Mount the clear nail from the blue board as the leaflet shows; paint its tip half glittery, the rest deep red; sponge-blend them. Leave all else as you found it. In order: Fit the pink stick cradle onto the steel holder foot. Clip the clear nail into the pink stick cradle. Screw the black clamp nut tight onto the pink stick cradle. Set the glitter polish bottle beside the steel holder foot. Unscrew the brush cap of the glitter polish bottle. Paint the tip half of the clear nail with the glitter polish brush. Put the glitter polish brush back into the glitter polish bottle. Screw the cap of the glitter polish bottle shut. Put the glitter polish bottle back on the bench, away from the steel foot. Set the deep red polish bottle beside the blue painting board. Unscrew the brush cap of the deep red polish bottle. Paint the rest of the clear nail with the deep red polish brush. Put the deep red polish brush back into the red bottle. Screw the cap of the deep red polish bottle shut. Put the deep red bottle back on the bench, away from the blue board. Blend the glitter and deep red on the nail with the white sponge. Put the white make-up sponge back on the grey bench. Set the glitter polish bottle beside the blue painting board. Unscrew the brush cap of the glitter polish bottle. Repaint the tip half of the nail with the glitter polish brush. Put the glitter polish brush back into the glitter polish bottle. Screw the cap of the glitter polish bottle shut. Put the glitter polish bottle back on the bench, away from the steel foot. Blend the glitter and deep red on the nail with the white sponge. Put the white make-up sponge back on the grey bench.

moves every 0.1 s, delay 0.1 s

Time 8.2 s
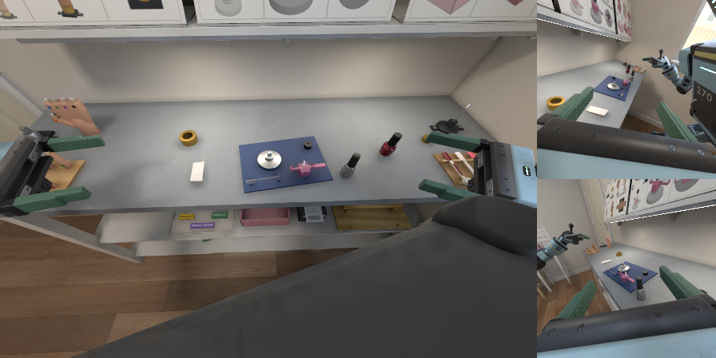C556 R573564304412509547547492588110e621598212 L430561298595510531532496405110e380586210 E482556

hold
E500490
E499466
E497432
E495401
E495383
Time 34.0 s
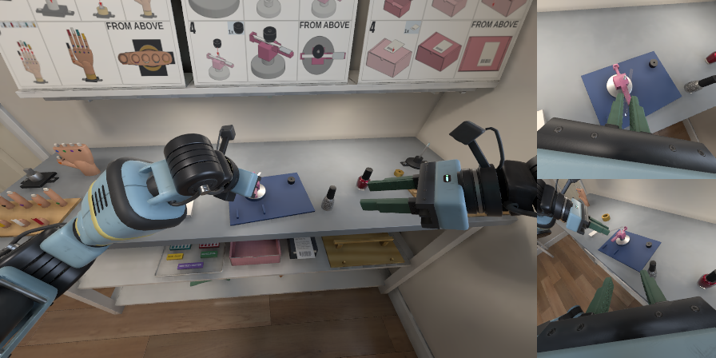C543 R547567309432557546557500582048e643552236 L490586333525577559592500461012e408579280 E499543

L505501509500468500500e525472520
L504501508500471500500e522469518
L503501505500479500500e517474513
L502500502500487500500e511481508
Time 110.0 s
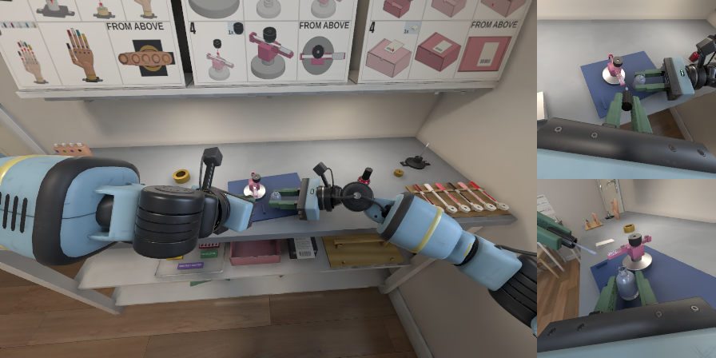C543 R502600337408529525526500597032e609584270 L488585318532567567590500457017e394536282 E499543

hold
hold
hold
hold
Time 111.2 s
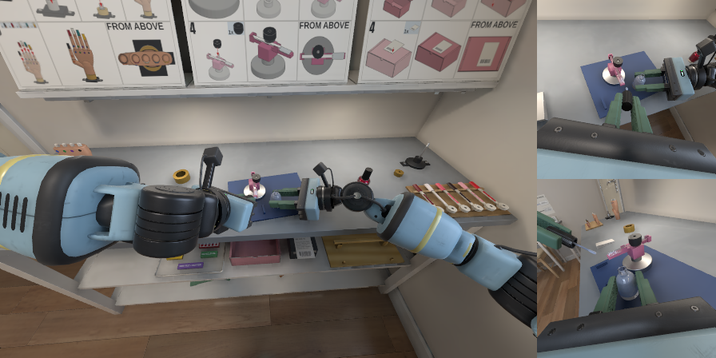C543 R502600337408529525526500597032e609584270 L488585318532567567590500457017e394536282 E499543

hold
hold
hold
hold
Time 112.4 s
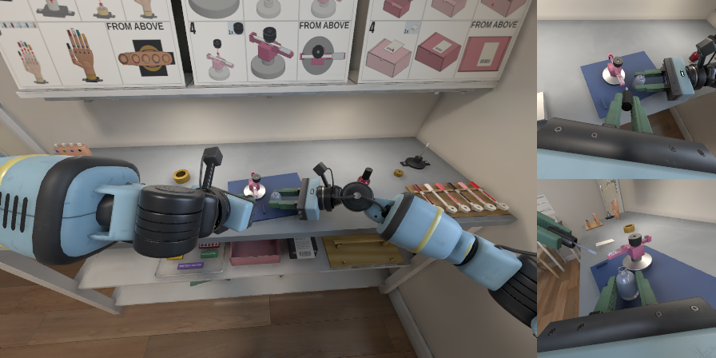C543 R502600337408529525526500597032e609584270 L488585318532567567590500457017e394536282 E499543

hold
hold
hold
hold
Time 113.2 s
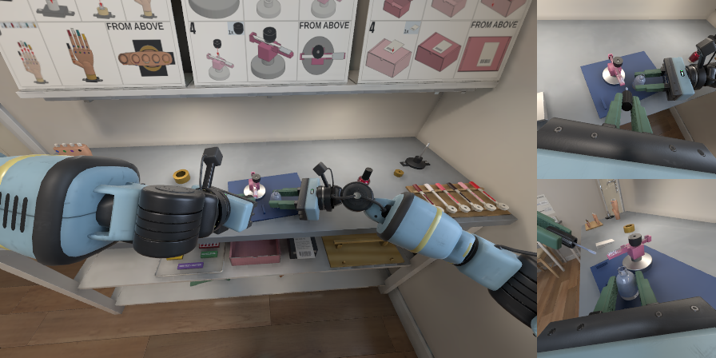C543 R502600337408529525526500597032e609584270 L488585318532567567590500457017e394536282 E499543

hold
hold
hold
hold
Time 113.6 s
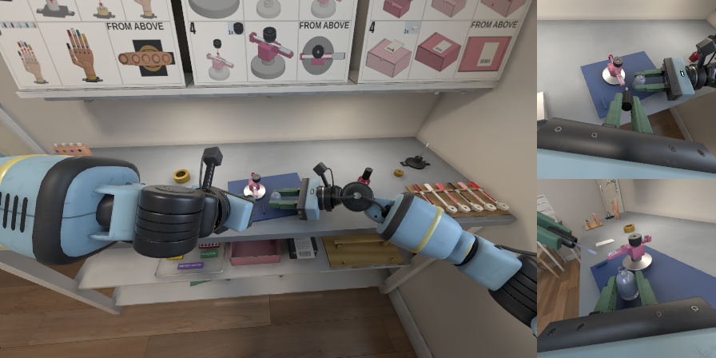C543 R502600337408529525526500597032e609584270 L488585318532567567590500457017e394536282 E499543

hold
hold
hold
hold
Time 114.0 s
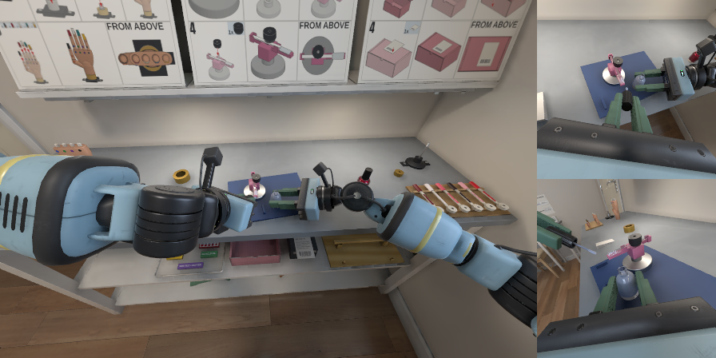C543 R502600337408529525526500597032e609584270 L488585318532567567590500457017e394536282 E499543

hold
hold
hold
hold
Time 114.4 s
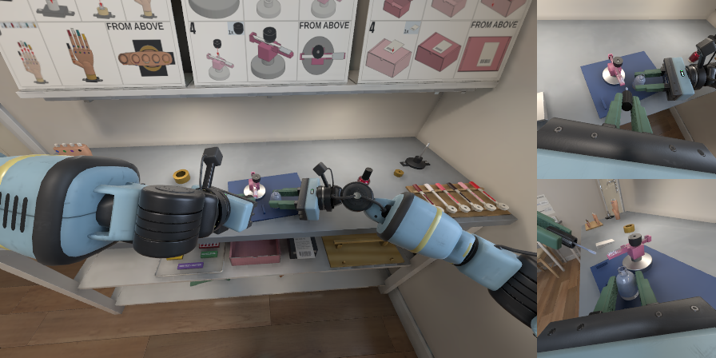C543 R502600337408529525526500597032e609584270 L488585318532567567590500457017e394536282 E499543

hold
hold
hold
hold
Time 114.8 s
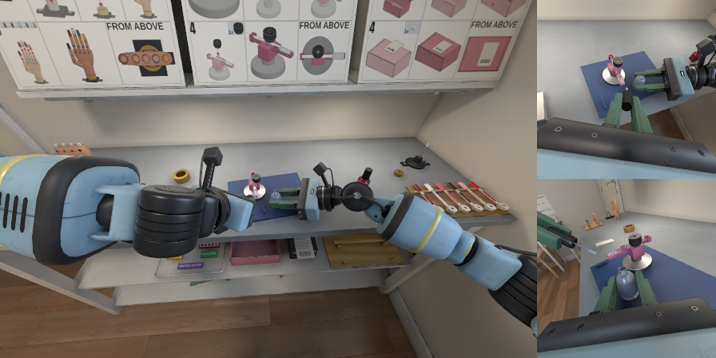C543 R502600337408529525526500597032e609584270 L488585318532567567590500457017e394536282 E499543

hold
hold
hold
hold
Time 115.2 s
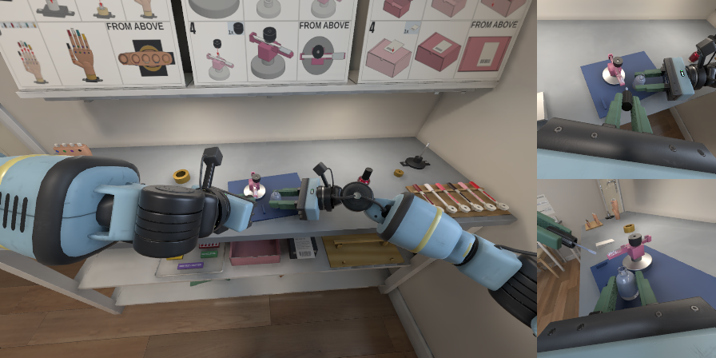C543 R502600337408529525526500597032e609584270 L488585318532567567590500457017e394536282 E499543

hold
hold
hold
hold
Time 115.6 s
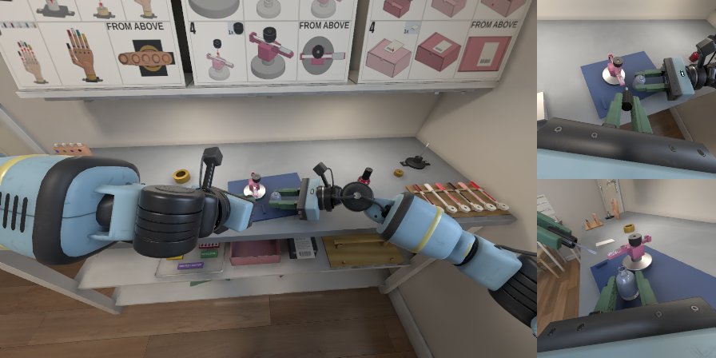C543 R502600337408529525526500597032e609584270 L488585318532567567590500457017e394536282 E499543

hold
hold
hold
hold
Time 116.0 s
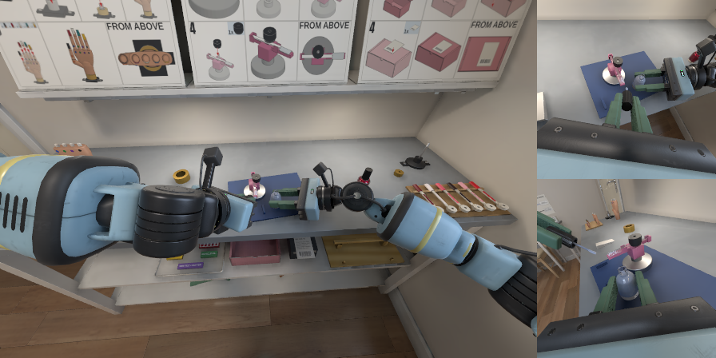C543 R502600337408529525526500597032e609584270 L488585318532567567590500457017e394536282 E499543

hold
hold
hold
hold
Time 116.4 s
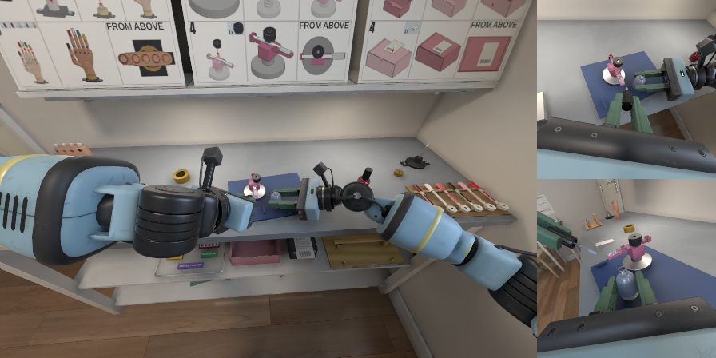C543 R502600337408529525526500597032e609584270 L488585318532567567590500457017e394536282 E499543

hold
hold
hold
hold
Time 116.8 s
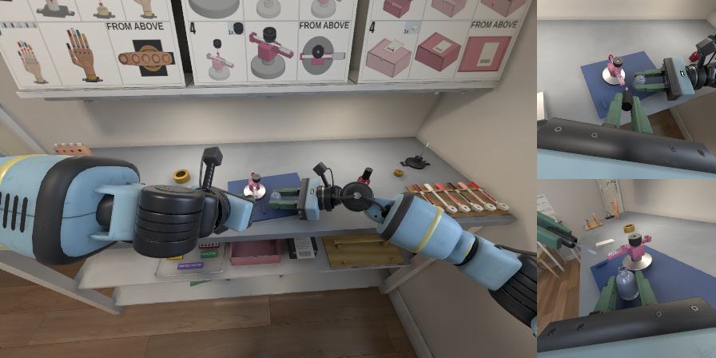C543 R502600337408529525526500597032e609584270 L488585318532567567590500457017e394536282 E499543

hold
hold
hold
hold
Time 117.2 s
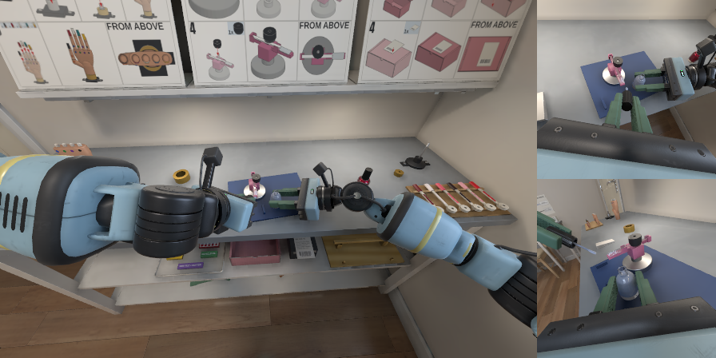C543 R502600337408529525526500597032e609584270 L488585318532567567590500457017e394536282 E499543

hold
hold
hold
hold
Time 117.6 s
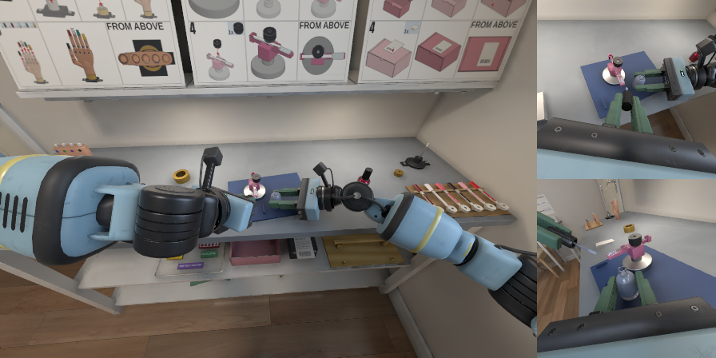C543 R502600337408529525526500597032e609584270 L488585318532567567590500457017e394536282 E499543

hold
hold
hold
hold
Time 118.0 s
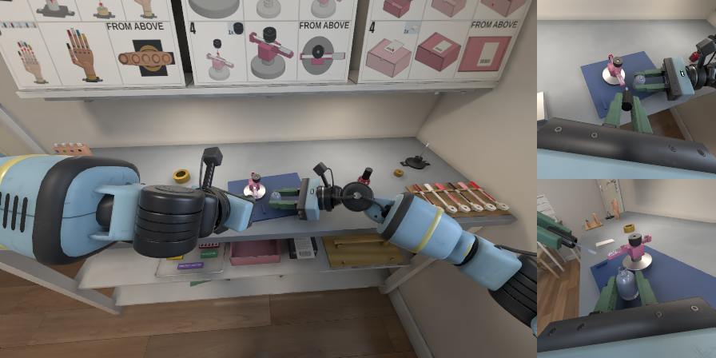C543 R502600337408529525526500597032e609584270 L488585318532567567590500457017e394536282 E499543

hold
hold
hold
hold
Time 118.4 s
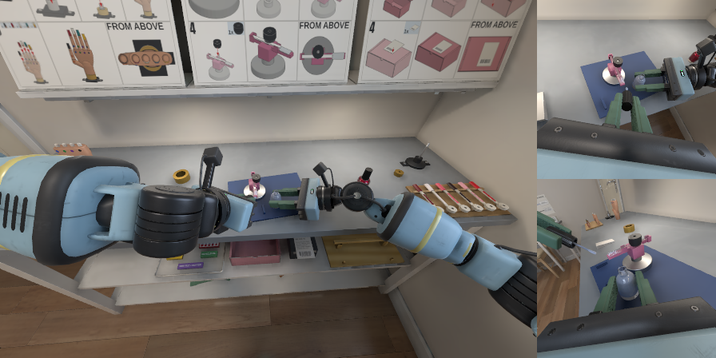C543 R502600337408529525526500597032e609584270 L488585318532567567590500457017e394536282 E499543

L501501507
L502502514
L503503517
L503504516
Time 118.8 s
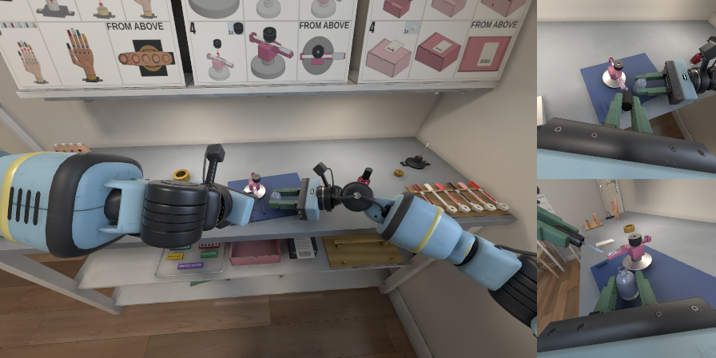C543 R502600337408529525526500597032e609584270 L488585322532567567590500457017e395536282 E499543

L501505511
L498505507
L497504503
L497503501
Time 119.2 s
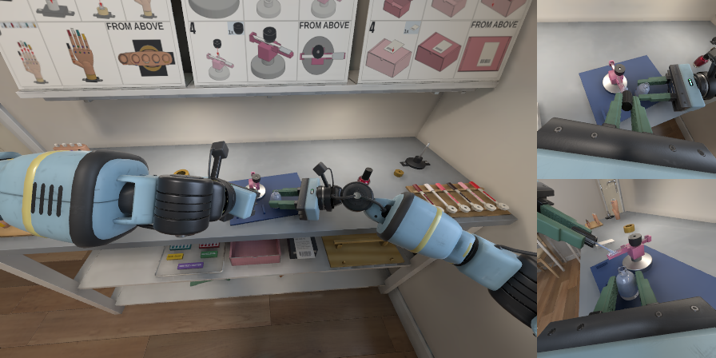C543 R502600337408529525526500597032e609584270 L489587326532567567590500457017e395538283 E499543

L499501497
L499501493e501497500
L500501491e500496500
L501501492
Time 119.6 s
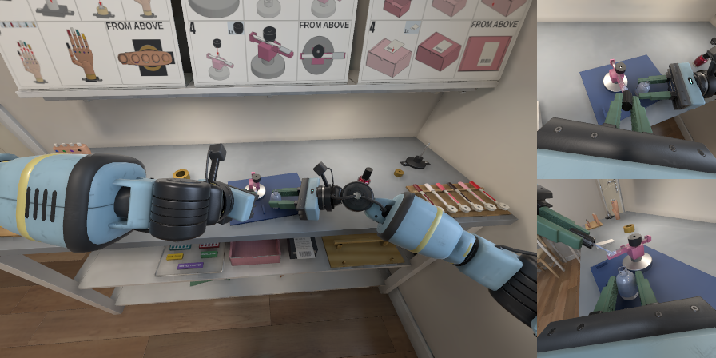C543 R502600336408529525526500597032e609584270 L488587325532566568590500457017e394538282 E499543

L501499498
L501497503
L499497508
L497499510
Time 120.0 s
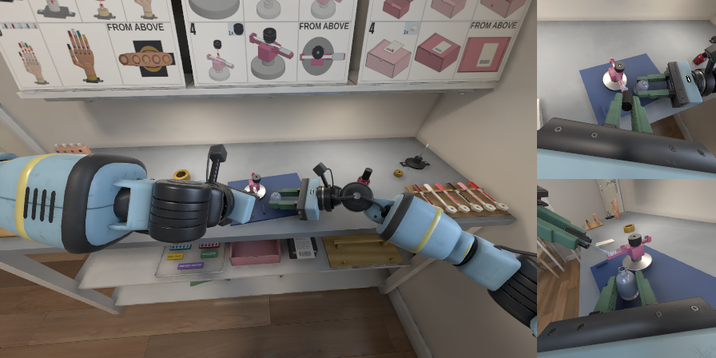C543 R502601337408529525526500597032e609584270 L489587324532567567590500457017e395538283 E499543

L496501507
L497503502
L500502497
L501501494
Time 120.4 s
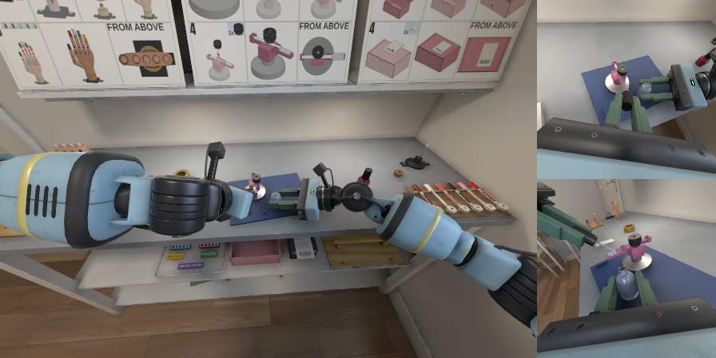C543 R502601337408529525526500597032e609584270 L487587326532567567590500457017e394538282 E499543

L501501492
L501500493
L500498497
L498496503
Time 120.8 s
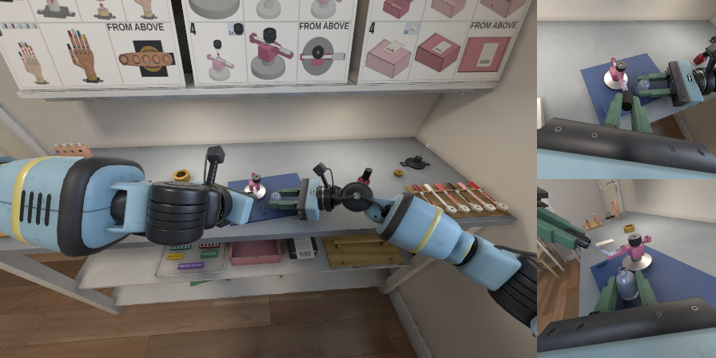C543 R502601337408529525526500597032e609584270 L488587323532567567590500457017e394538282 E499543

L496497508e497495498
L496501510e497495498
L498503507e498499499
L500504502
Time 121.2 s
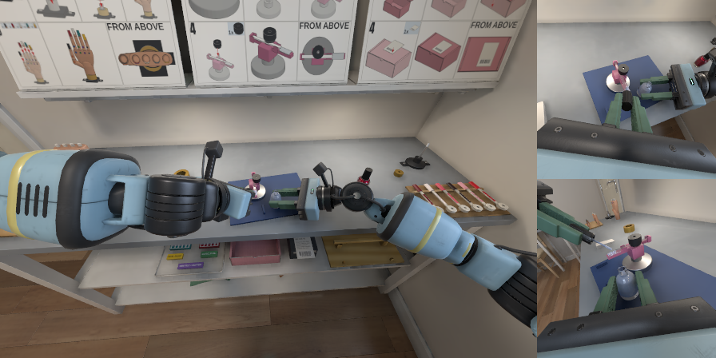C543 R502601337408529525526500597032e609584270 L487586325532567567590500457017e393537282 E499543

L501503497
L501501494
L501501492
L501501492
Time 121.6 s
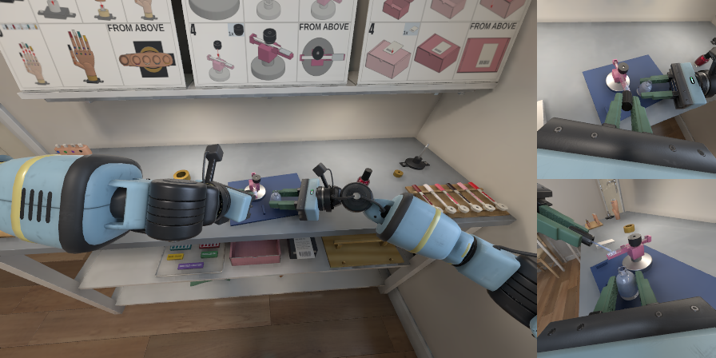C543 R502601337408529525526500597032e609584270 L487587324532566568590500457017e393538282 E499543

L499499497
L496497503
L495499508
L497502510
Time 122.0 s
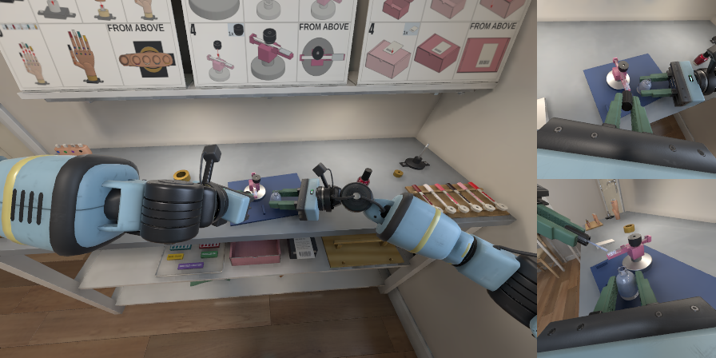C543 R502601337408529525526500597032e609584270 L486587324532567567590500457017e392538281 E499543

L500504507
L502503502
L502502497
L502501494
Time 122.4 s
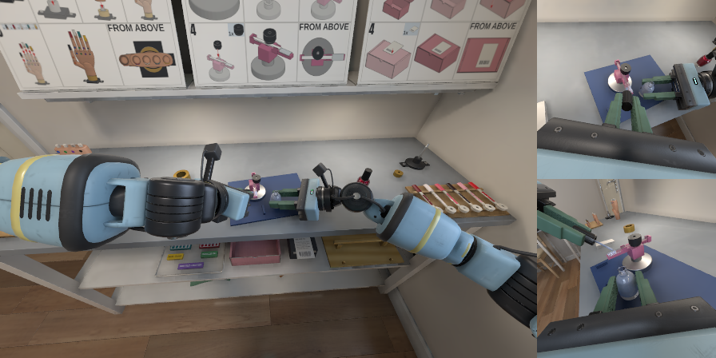C543 R502601337408529525526500597032e609584270 L486588326532567568590500457017e392539281 E499543

L502501492
L502501492
L501498493e500495500
L500494496498501501500
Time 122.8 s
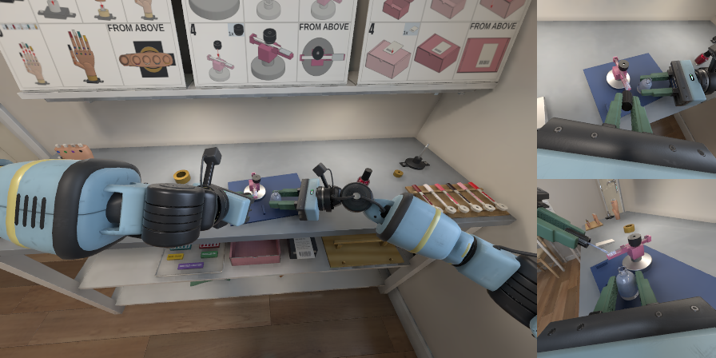C543 R502601337408529525526500597032e609584270 L486588322532566568590500457017e393539281 E499543

L503491502493501504500
L508491508487502507500
Re500500500 L515492512480503511500e529480513
L520491514475503513500
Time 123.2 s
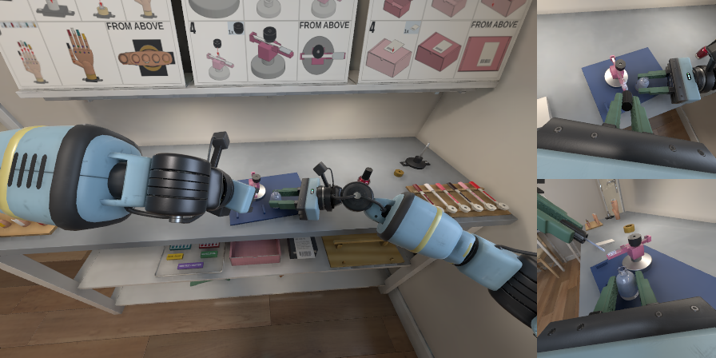C543 R502600337408529525526500597032e609584270 L488583324528577557589501455017e396532282 E499543

L522491514474503513500
L522494513476504512500
L520497513478503511500
L520498513480503510500
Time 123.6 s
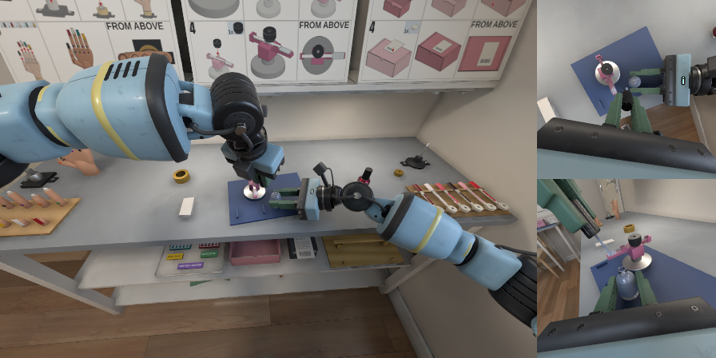C543 R502600337408529525526500597032e609584270 L498580330513596524587501450017e415526289 E499543

L519499513482502509500
L515500511486502508500
L508501506492501505500
L502501503
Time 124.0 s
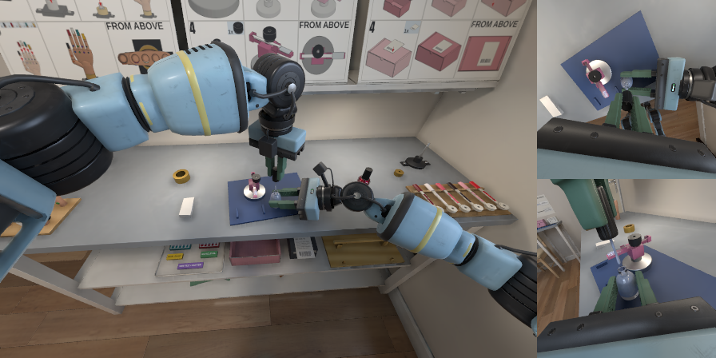C543 R502600337408529525526500597032e609584270 L505579335501600501585500447017e438527293 E499543

hold
hold
hold
hold
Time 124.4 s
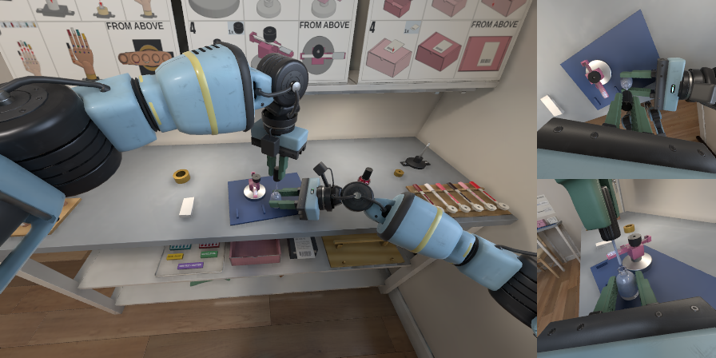C543 R502600337408529525526500597032e609584270 L505579335500600500585500447017e441527293 E499543

hold
hold
hold
hold
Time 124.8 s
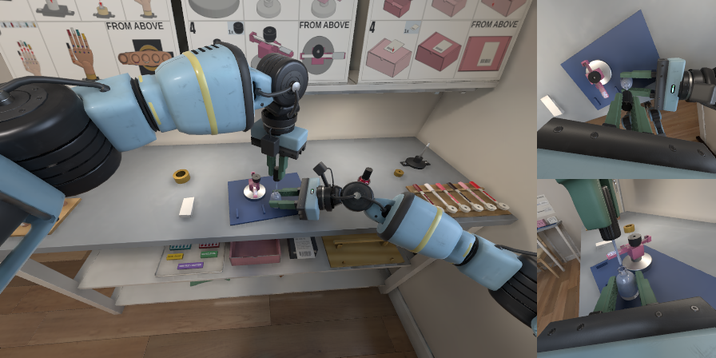C543 R502600337408529525526500597032e609584270 L505579335500600500585500447017e441527293 E499543

hold
hold
hold
hold
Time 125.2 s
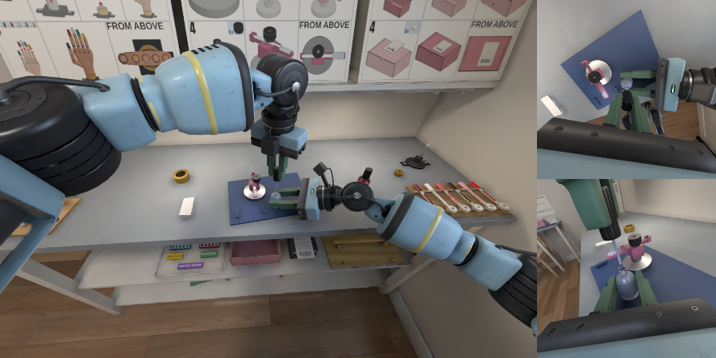C543 R502600337408529525526500597032e609584270 L505579335500600500585500447017e441527293 E499543

hold
hold
hold
hold
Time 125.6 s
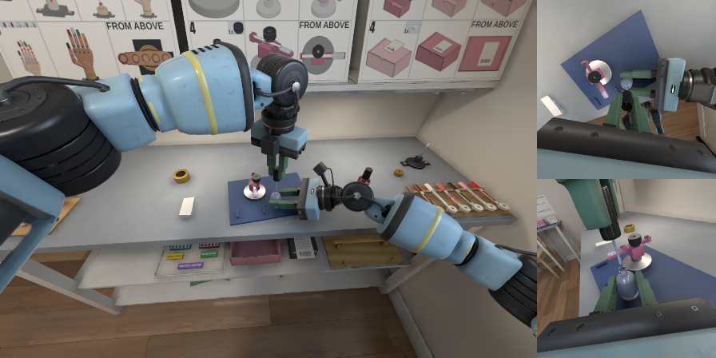C543 R502600337408529525526500597032e609584270 L505579335500600500585500447017e441527293 E499543

hold
hold
hold
hold
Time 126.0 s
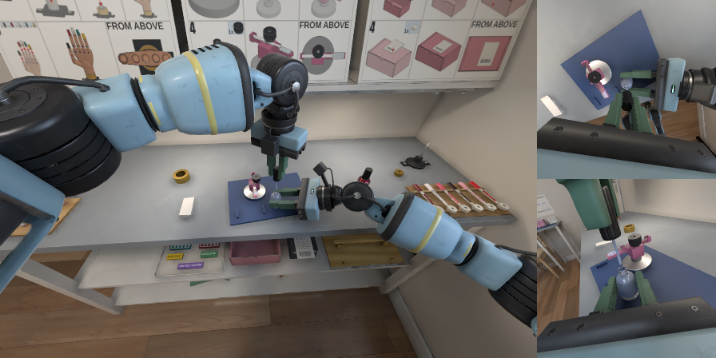C543 R502600337408529525526500597032e609584270 L505579335500600500585500447017e441527293 E499543

L499506500
L499512500
L499517501
L500520501500500498500
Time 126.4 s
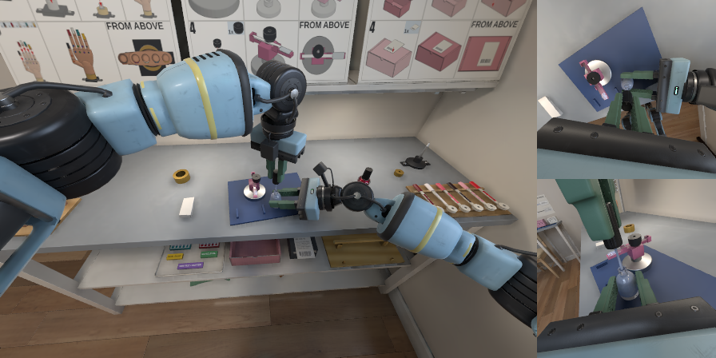C543 R502600337408529525526500597032e609584270 L505582335500600500585500447017e440528293 E499543

L498519501499500492500
L496514501499500487500
L495509501499500485500
L497508501499500488500
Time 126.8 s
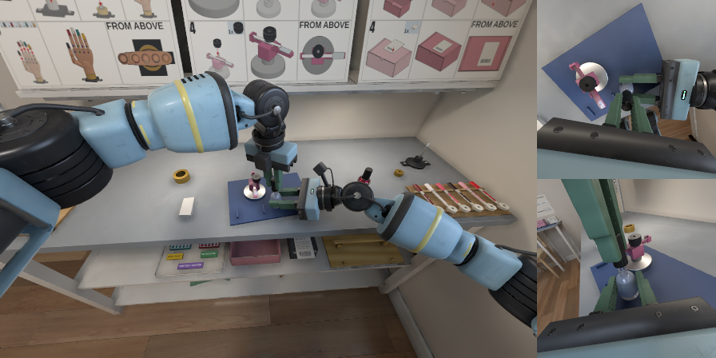C543 R502600336408529525526500597032e609584270 L504589335513599499584488447017e434534294 E499543

L500506501500500493500
L502504501
L503503501
L505503501500500502500
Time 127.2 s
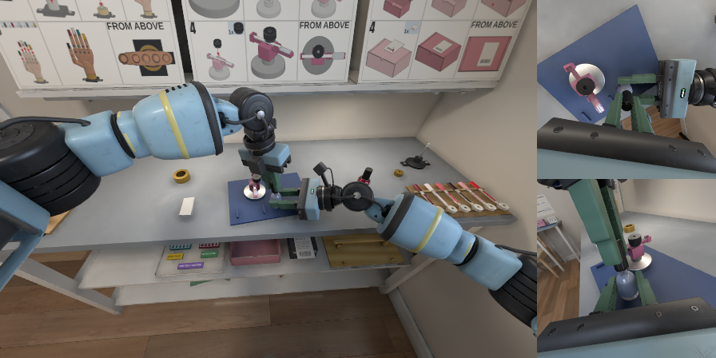C543 R502600337408530525526500597032e609584270 L504591335522597498583480447017e427538294 E499543

L505504501500500507500
L505504500501500513500
L503504500502500515500
L501503501502500512500
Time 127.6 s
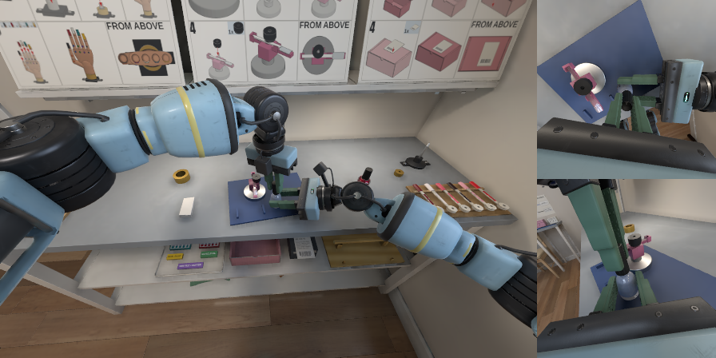C543 R502600337408529525526500597032e609584270 L505592335509600499585492447017e434536294 E499543

L500502501501500507500
L500502501
hold
hold
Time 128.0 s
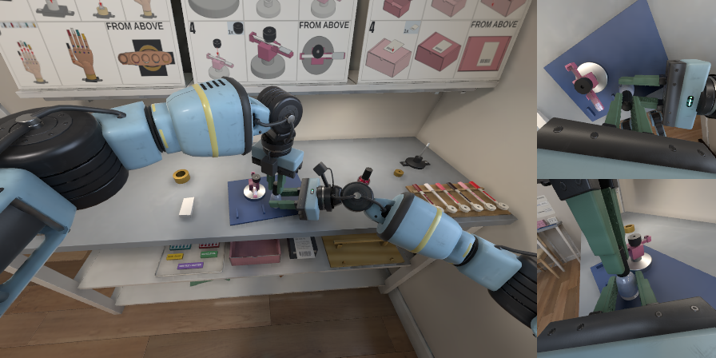C543 R502600337408529525526500597032e609584270 L505592335501600500585500447017e439534294 E499543

L500502501500521501500
L500502501500543501500
L500502501500552500500
L500502500500552500500
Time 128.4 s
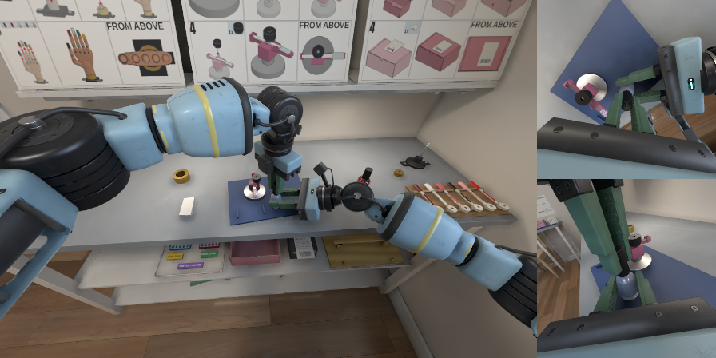C543 R502600337408529525526500597032e609584270 L505592335501600500558500418017e440535294 E499543

L500502500500552501500
L500502500500553501500
L500502500500553500500
L500502500500553500500
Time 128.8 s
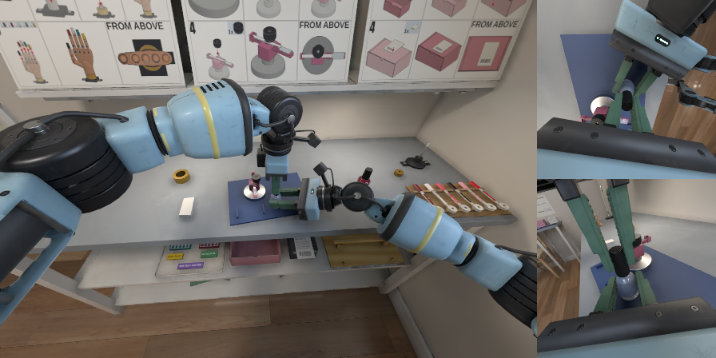C543 R502600336408529525526500597032e609584270 L505592335500600500494500400017e439536294 E499543

L500502499500553501500
L500502499500553501500
L500502499499553501500
L500502499499553501500
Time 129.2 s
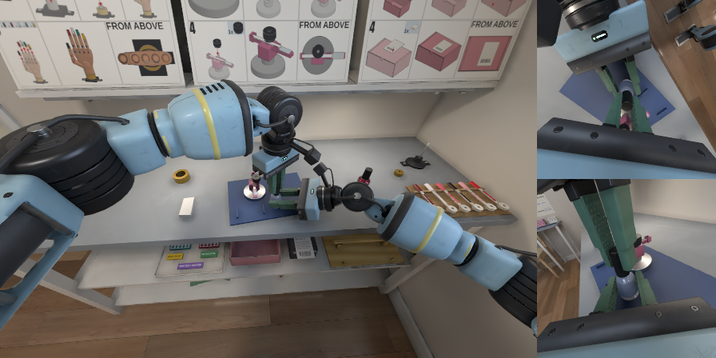C543 R502600336408529525526499597032e609584270 L505592335500600500420500440017e439537294 E499543

L500502499500553500500
L499502498500553500500
L499502498499553501500
L499502499499549501515e502498500
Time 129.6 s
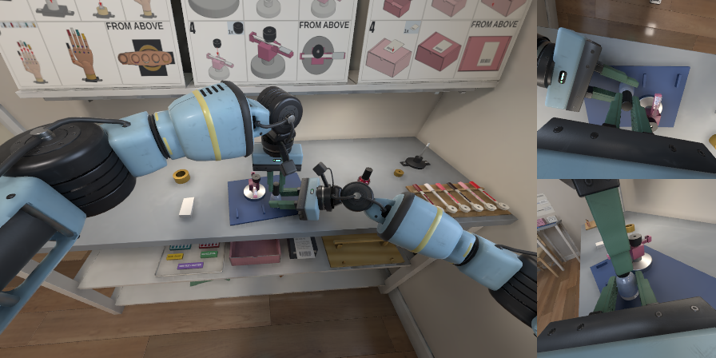C543 R502600336408530525526499597032e609584270 L505592335501600501401501513017e439538294 E499543

L499502499499531501500
L499502499500512501500
hold
L500500500500496500500
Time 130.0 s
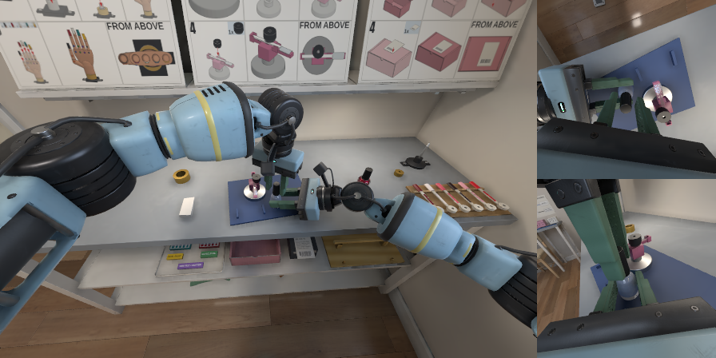C543 R502600337408529525526500597032e609584270 L505593335500600500413500549032e440538294 E499543

L500500500499476500500
L500500500500455500500
L500500501500445500500
L500500501500443500500
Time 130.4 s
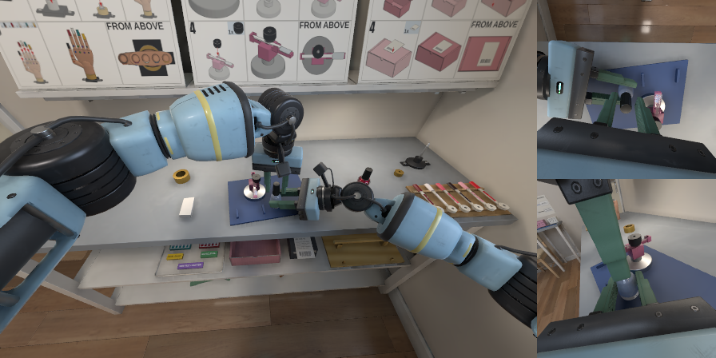C543 R502600336408529525526500597032e609584270 L505593335500600500400500506032e440538294 E499543

L500500500500443500500
L500500500500443500500
L500500501500443500500
L500501501500443500500
